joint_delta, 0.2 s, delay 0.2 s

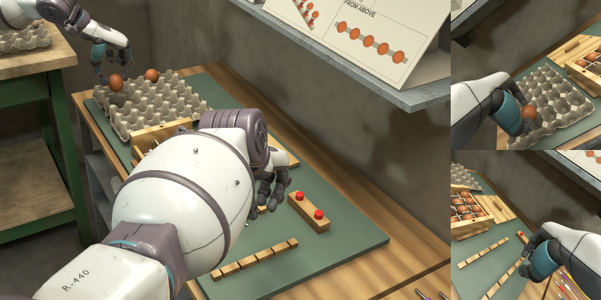R joints 124 75 -99 111 75 -51 24, 717 -383 174, 0 0 -100, 96 29 0, 19, tips 21 38 153, 30 78 155, 6 77 155. L joints 91 63 -63 116 54 -71 47, 724 279 148, 0 0 -100, -100 9 0, 19, tips 21 -30 153, 23 -85 155, 9 -55 79. Torso joints 419. Base. Camera 258 -919 801, 47 66 -58, 83 -56 2

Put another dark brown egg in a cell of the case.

R501500501500501500499501i500500500 L521411474533446422591485t501490498i502509498m500500500 T499 B500500500
